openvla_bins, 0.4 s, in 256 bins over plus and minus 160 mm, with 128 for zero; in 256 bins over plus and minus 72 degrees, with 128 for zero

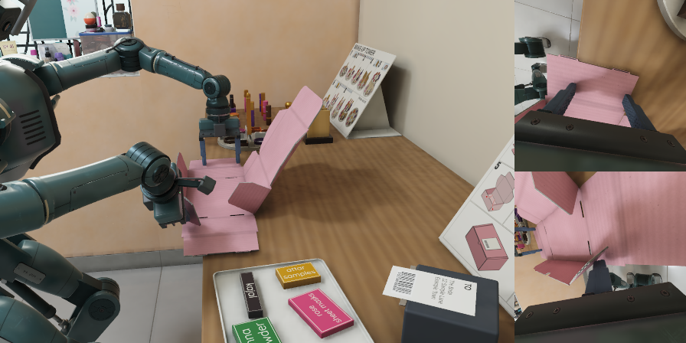R -151 91 939, 15 49 86, 16 84 -51, 0. L -104 -33 1316, 4 96 29, 99 -7 11, 85. Base. Camera 1259, -3 -93 -36

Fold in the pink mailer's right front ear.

144 108 159 119 121 137 0 128 128 128 128 128 128 198 128 128 128
